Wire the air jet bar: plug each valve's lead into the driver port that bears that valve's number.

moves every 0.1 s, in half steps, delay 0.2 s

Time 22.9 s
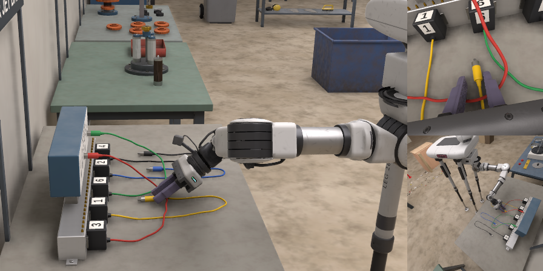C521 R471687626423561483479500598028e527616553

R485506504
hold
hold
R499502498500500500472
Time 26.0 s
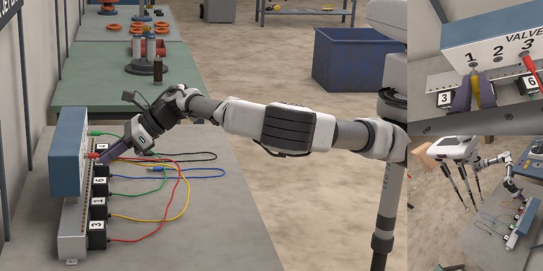C521 R443652595422561490487500599013e541602529

R497518500
hold
hold
hold
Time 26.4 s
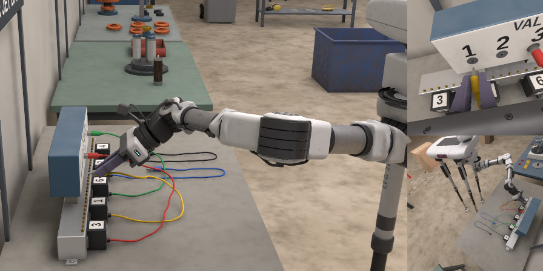C521 R441656595422561490487500599013e540605529

hold
hold
R490500500
R482500499
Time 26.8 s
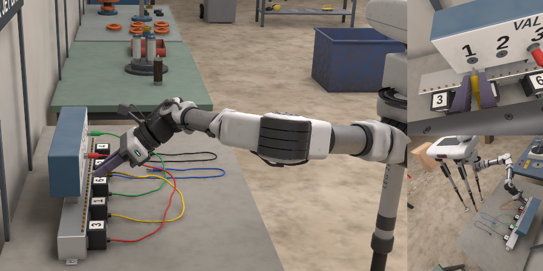C521 R441656595422561490487500599013e540605529

R480500497
R483500498
R483500498
R482500499500500503500
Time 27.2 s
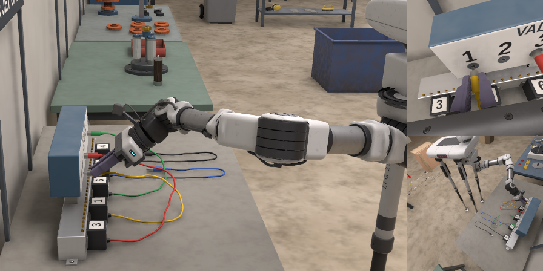C521 R438656594422561490487500599013e539606530

R478500497
R475502497e494500509
R476502495499502506500
R483502498
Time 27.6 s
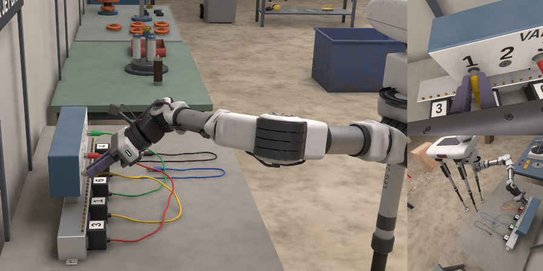C521 R435656594422561489487500599013e538606532

R489500498500500503500
R494500499
R498498501500500500500
R501498502
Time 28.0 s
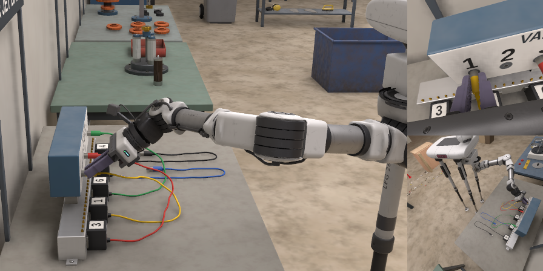C521 R435656594422561489487500599013e538606532

hold
hold
R501498502500500500515
hold
hold
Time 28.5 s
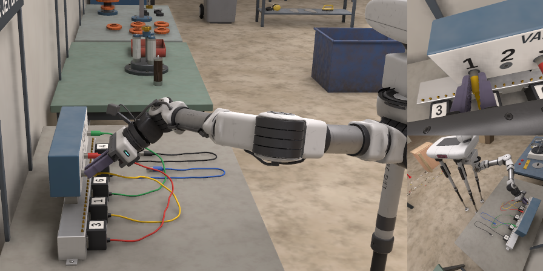C521 R435656594422561489487500599013e538606532

hold
hold
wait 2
R513476500
R525448503
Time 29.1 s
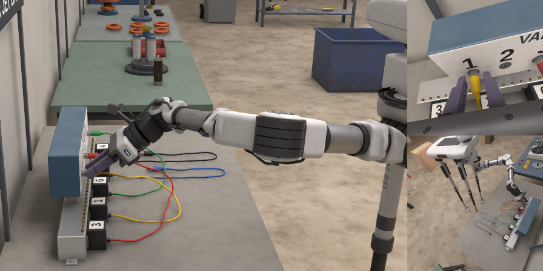C521 R435656594422561489487500599028e538605532

R537424509
R546418518
R550436545500502500500e510454510
R550464572e488484527
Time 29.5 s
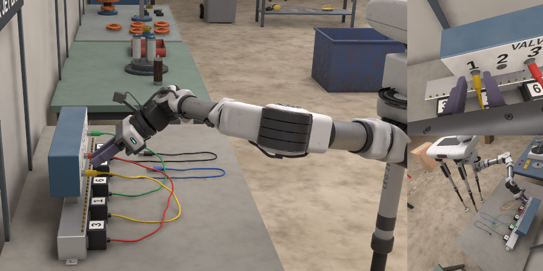C521 R441644596422561489487500599028e542597530

R549486591500502500500e471512537
R548498596e466514548
R548502596500502500500e469500559
R548500599
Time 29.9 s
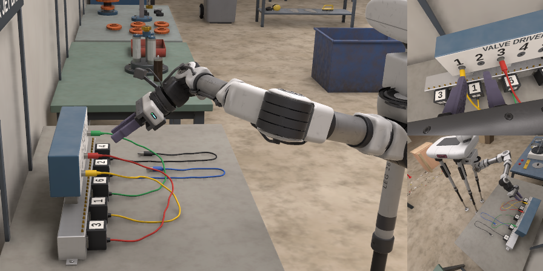C521 R452637611421561491488500599028e537597537

R547500598501502502500
R547500598
R548500596500502500500
R550502598
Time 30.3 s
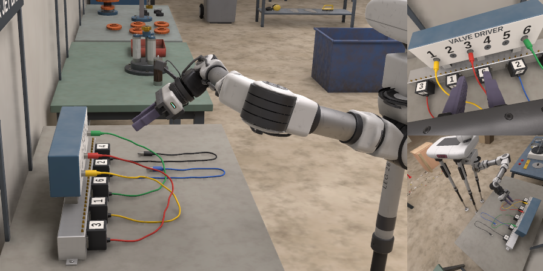C521 R462637632421561492489500599028e532596552

R547508598498502501500
R544516594
R541532590500502500500
R537550585
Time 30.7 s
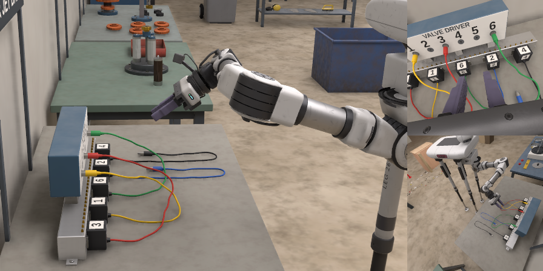C521 R473638652420560492491500600028e528596570

R527572572500502500500
R519586558e493534560
R509596541e495534546
R503596530e495540536
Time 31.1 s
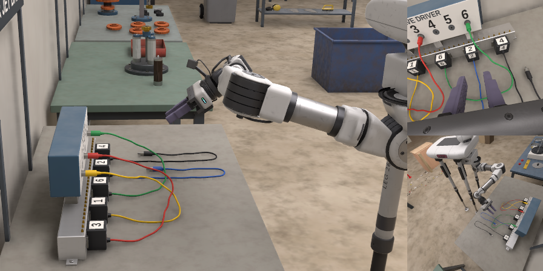C521 R480651669420560493491501600028e526603585

R500588520e495544526
R501572514
R500552510
R499534506
